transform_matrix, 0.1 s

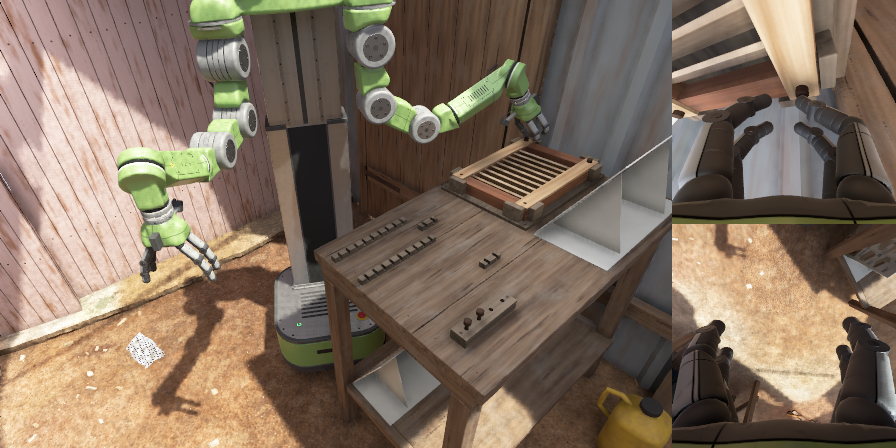R 542 -323 120, 0 0 -100, 15 99 0, 126, tips 18 -74 147, 18 74 147, -18 74 147, -18 -74 147. L 22 768 91, -7 52 -85, -98 -17 -2, 25, tips 18 19 145, 18 -22 147, -18 -21 147, -18 21 147. Base. Camera 1262 -18 722, -81 5 -59, 12 99 -7
right matrix: -0.989 0.151 -0.003 0.542 0.151 0.989 0.000 -0.323 0.003 0.000 -1.000 0.120; gripper: 0.126; thumb: 0.018 -0.074 0.147; index: 0.018 0.074 0.147; middle: -0.018 0.074 0.147; ring: -0.018 -0.074 0.147
left matrix: 0.160 -0.984 -0.073 0.022 -0.836 -0.175 0.520 0.768 -0.525 -0.022 -0.851 0.091; gripper: 0.025; thumb: 0.018 0.019 0.145; index: 0.018 -0.022 0.147; middle: -0.018 -0.021 0.147; ring: -0.018 0.021 0.147
base: 0.000 0.000 0.000

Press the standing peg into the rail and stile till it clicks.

right matrix: -0.989 0.151 -0.003 0.542 0.151 0.989 -0.002 -0.322 0.002 -0.003 -1.000 0.121
left matrix: 0.166 -0.984 -0.061 0.023 -0.839 -0.173 0.515 0.768 -0.518 -0.034 -0.855 0.081; gripper: 0.029; thumb: 0.020 0.024 0.148
